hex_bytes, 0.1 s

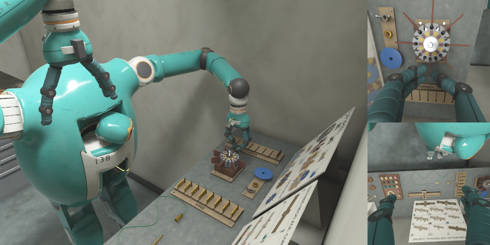R -217 224 493, 0 100 0, 61 -1 79, 126, tips 0 -75 146, 12 74 147, -12 74 147. L 195 573 843, 5 100 -3, -77 6 63, 6, tips 0 11 145, 12 -11 146, -12 -11 147. Base. Camera 660, -1 48 87, 100 2 0

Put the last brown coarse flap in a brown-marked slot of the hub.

8008008008008008000008008008008008008008008008007E07CE7D47ED8036FEEF98008137FF800800800800800800800800800
